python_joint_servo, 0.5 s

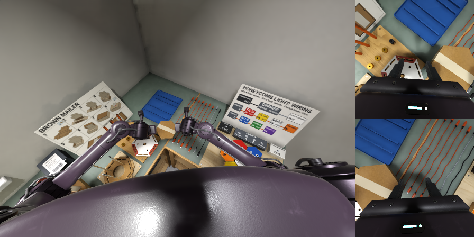R joints 6 27 -41 110 -21 -76 71, 451 -93 139, 44 -2 -90, -5 -100 0, 58. L joints 17 35 -45 108 -51 -67 99, 459 119 140, 44 -1 -90, -4 -100 -1, 59. Torso joints 912. Base. Head -8 58. Camera 123 -9 788, 52 -7 -85, -14 -99 0
right.servo_j([0.109, 0.480, -0.714, 1.914, -0.372, -1.335, 1.233])
right.gripper.move(0.058)
left.servo_j([0.305, 0.619, -0.782, 1.886, -0.890, -1.172, 1.732])
left.gripper.move(0.059)
torso.move(0.912)
base.move(0.000, 0.000, 0.000)
head.move(-0.140, 1.013)

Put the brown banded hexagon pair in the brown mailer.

right.servo_j([0.053, 0.741, -0.920, 2.158, -0.241, -1.325, 1.353])
right.gripper.move(0.059)
left.servo_j([0.195, 0.735, -0.931, 2.130, -0.746, -1.298, 1.818])
left.gripper.move(0.070)
